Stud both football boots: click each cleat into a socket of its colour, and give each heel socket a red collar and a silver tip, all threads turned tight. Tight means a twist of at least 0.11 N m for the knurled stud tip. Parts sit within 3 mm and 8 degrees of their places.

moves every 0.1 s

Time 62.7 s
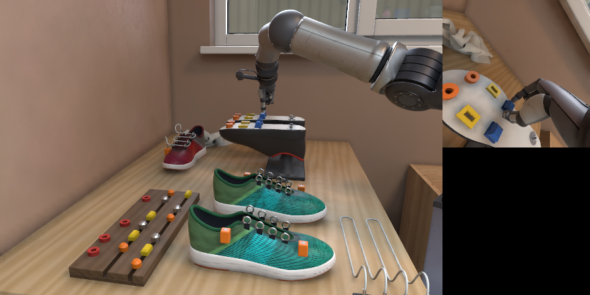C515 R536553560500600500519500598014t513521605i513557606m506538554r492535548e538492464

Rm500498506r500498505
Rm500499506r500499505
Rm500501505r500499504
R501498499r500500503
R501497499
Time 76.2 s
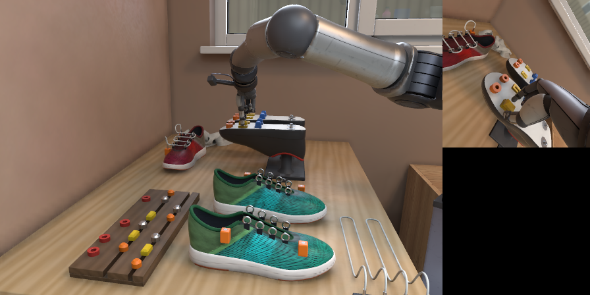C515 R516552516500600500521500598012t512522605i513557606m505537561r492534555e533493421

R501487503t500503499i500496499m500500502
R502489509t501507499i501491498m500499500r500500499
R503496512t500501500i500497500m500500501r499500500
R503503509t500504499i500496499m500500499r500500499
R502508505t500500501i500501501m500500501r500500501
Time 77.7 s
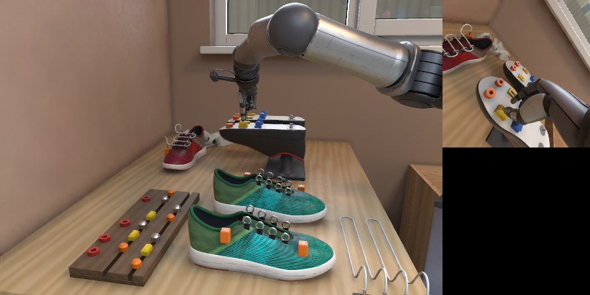C515 R517550518498600501521500598003t514529604i513552605m506536563r492534556e532493425

R500514502t497492502
R499507501
R499499500t497492502
R498490498t497488502i500504500
R493477488501497499500t497488501
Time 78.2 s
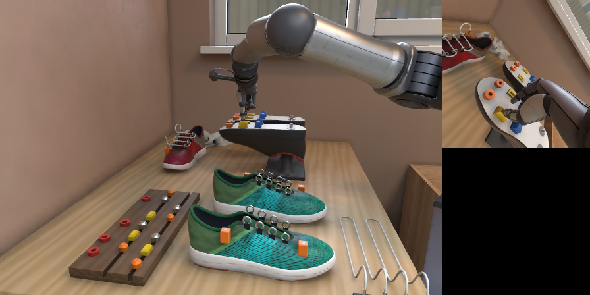C515 R517550519499600499521501598006t513526605i513552605m506536563r492534556e533493425

R486464476501492500500t499493500
R475461457501483500500t501502499
R465467444500475500500t502505499e521481457
R457478434500469500500t502505499
R453487429500467500500
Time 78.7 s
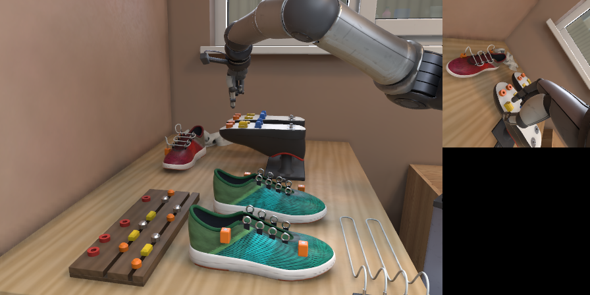C515 R506537503500600500497500600013t512520605i513556605m506536563r492534556e539486411

R452494427500466500500
R452500427500465500500
R452507428500465500500e521492475
R453513428500465500500e516495481
R453519429500465500500e511497487
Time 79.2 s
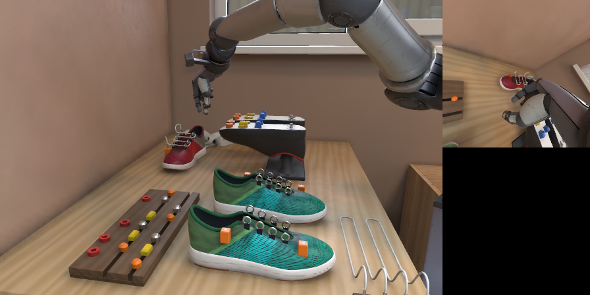C515 R487538473500600500450500587012t513522604i513556605m506536563r492534556e549481398

R454525430500465500500e507497494
R456533433500465500500e501498501
R459541437499466500500e494499509
R463551443499466501500e486499520
R468559451499466501500e479500531
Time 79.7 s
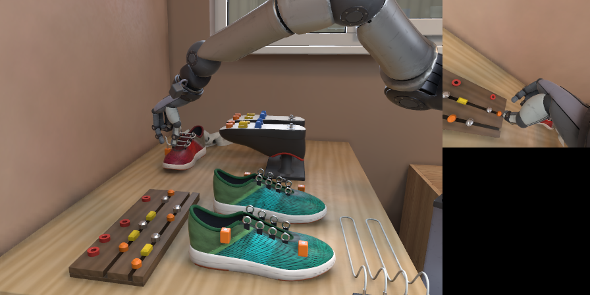C515 R469552445501600501415500552012t513522604i513556605m506536563r492534556e549481398

R476563463499470501500e475501543
R483561474499475501500
R490553485499483501500
R495543492500489501500
R499527496
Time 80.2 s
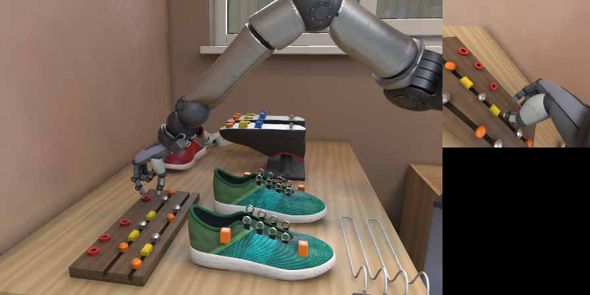C515 R462574434500600500403500522012t513522604i513556605m506536563r492534556e539483416

R501513498500498500500
hold
hold
hold
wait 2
R501500501
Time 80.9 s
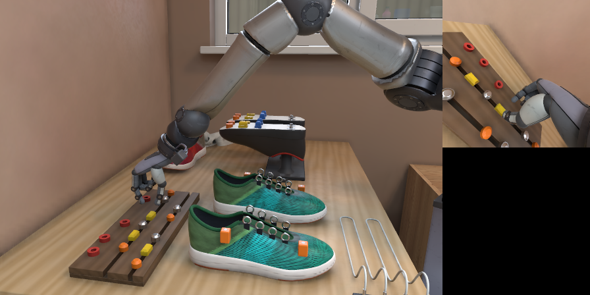C515 R462579433500600500402500519012t513522604i513556605m506536563r492534556e538484420

hold
hold
hold
R502505500
R502511500
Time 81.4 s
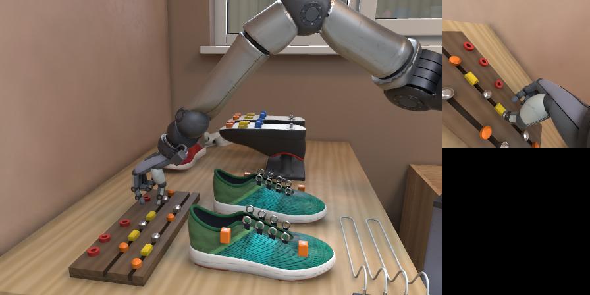C515 R462580434500600500402500519012t513522604i513556605m506536563r492534556e537484420

R502516500
R501516500
R501513500
R502509500t500503500i500497500
R502505500t500504500i500496500
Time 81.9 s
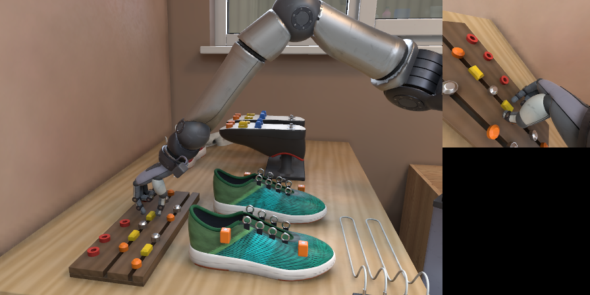C515 R462586434500600500402500520011t513522604i513556605m506536563r492534556e535486426

Rt500504500
R501501500t500504500i500496500
Rt500504500i500496500
Rt500504500i501496500
Rt500501500i500499500
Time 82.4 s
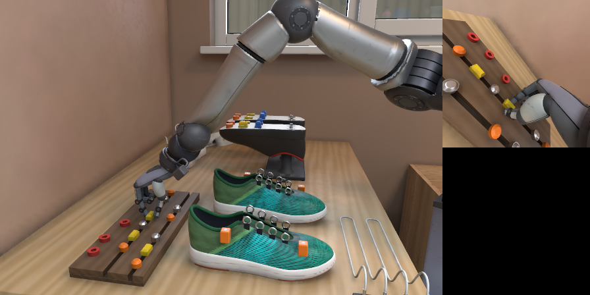C515 R462587434500600500402500519004t513527605i513551606m506536563r492534556e535487427

Rt500505498i501495498m500500499r500500499
Rt500509497i501491497m500500497r500500497
R501497500t501511496i502489496
R501491500t501510497m500500497r500500498
R502483500500501500500m500500497r500500498
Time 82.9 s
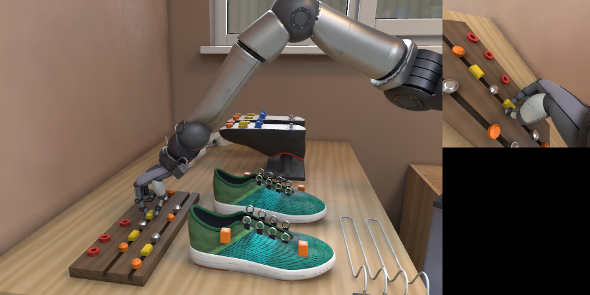C515 R462586434500600500402500520002t513529604i514550605m506537560r492534553e535486427

R502476501500503500500r500500498
R504468503500506500500m500500497r500500498
R505461506500510500500
R509453512500514500500m500500497r500500498
R514444520500520500500
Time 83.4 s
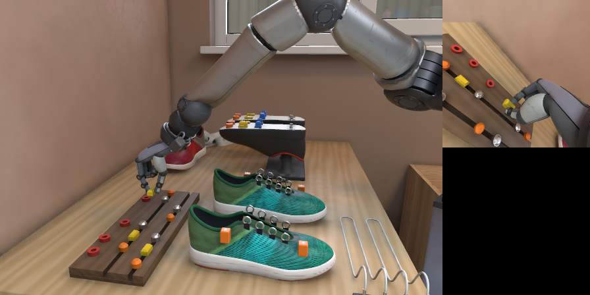C515 R464571437500600500405500531002t513529604i514550605m506537555r492534550e541483411

R521439531500524500500
R527437541500528501500t502510497m500501498r499501498e522498464
R532442549500529501500
R536449556501530500500
R539457560501530500500
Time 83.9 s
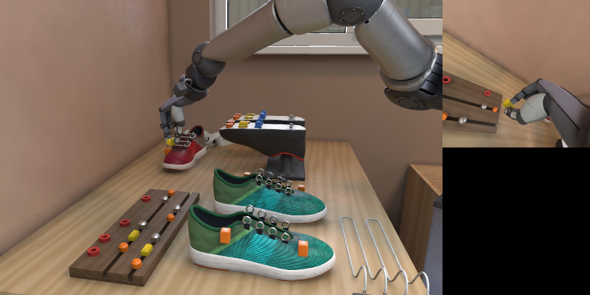C515 R475548455500600500424500565002t513529604i514550605m506538553r491535547e550481398

R542463564500530499500r500501499
R543470567500530500500e493500510
R545475569500530500500e488503515
R545481570501529500500e484506520
R546486570501529500500e481506526
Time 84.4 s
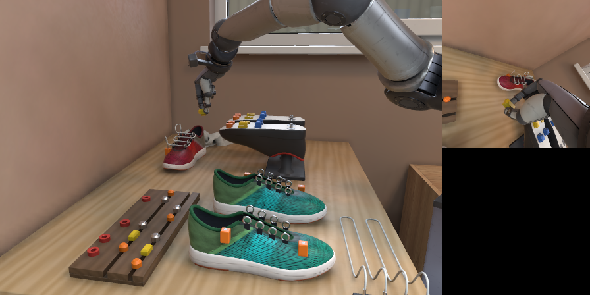C515 R490538481500600500454500589002t513529604i514550605m506538553r491536546e547481402

R545491570501529500500e478508532
R546495571500530500500e477510538
R545500571500530499500
R545506570500529500500
R543511566501527500500
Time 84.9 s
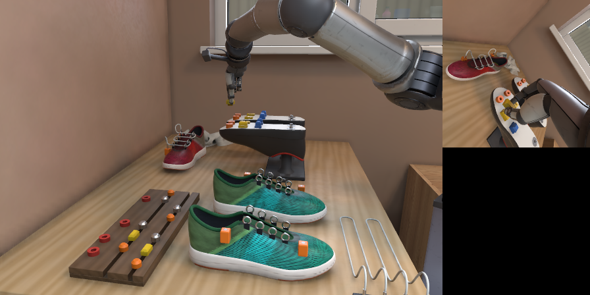C515 R507536510500600499494501600002t513529604i514550605m506538553r491536546e538484418

R538517558501523500500
R531521545501518500500
R522525532501511500500
R514522519500506500500e494513520
R507514509
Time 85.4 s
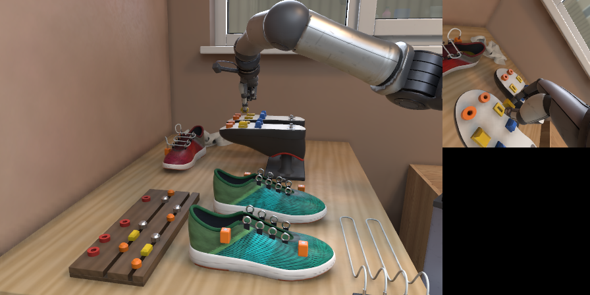C515 R519546530500600500519500598002t513529604i514550605m506538553r491536546e533490433

R503506503
hold
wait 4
R500499498
hold
hold
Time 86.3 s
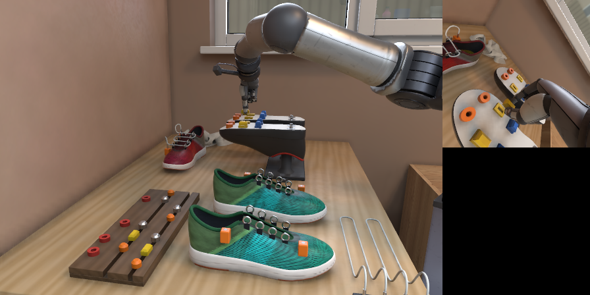C515 R519547530500600500519500598002t513529604i514550605m506538553r491536546e532491434

hold
hold
R502504498500502500500
R502509497500503500500
R502513497
R502512498
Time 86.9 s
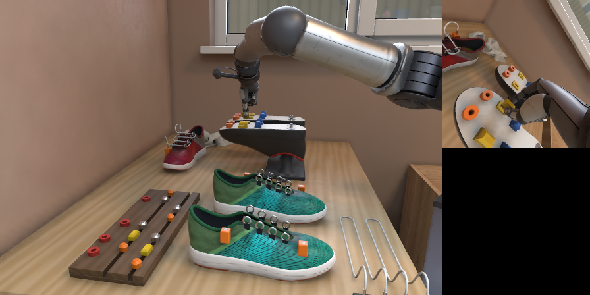C515 R519550529500600500521500598002t513529604i514550605m506538553r491536546e532493434

R501511499
R501508499
R501506499
hold
hold
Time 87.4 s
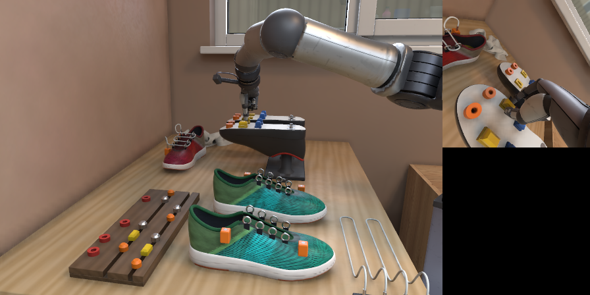C515 R520553529500600500522500598002t513529604i514550605m506538553r491536546e531494434

hold
hold
R500499499t501505499i500495499
Rt499500500i500499500
Rt500498500i500501500
Rt500497500i500502500
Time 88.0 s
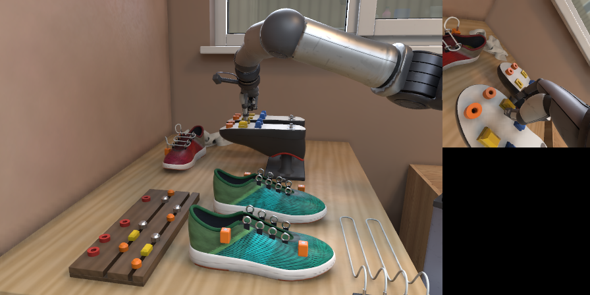C515 R520553529500600500522500598005t513527604i513551605m506538553r491536546e531494434

Rt500496500i500503500
Ri500503500
Rm500500501r500499501
Rt500498500i500502500m500499505r500499504
Ri499502500m500498506r500498506
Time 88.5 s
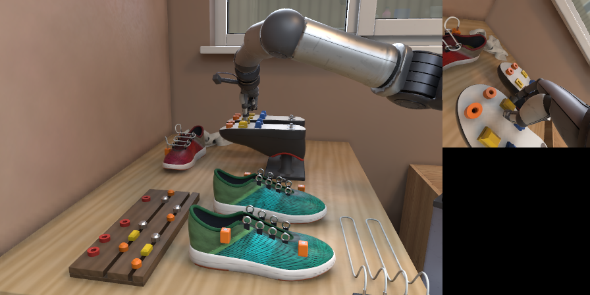C515 R520553529500600500522500598010t513524604i513555605m506537554r491535548e531494434

Rm500499506r500499506
R501498499t500499500m500500504r500499505
R501497499m500501503
R501493499m500500502
R501488499
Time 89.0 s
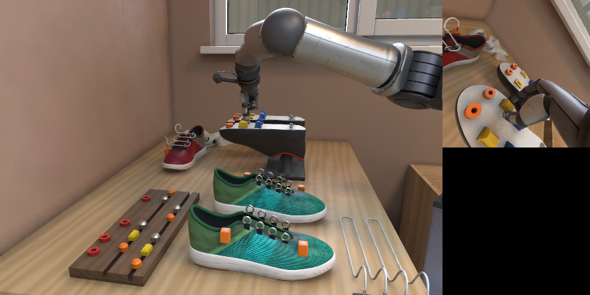C515 R520552529500600500522500598011t513522604i513556605m506536562r491533555e531494434

R501487503t500501500i500498500
R501490509t500506499i501493499m499500500r500501499
R502496512t500501500i500498500m499501501r500501500
R501502509t500505499i500495499m500501500
R501508504t500501500i499500500r500500501
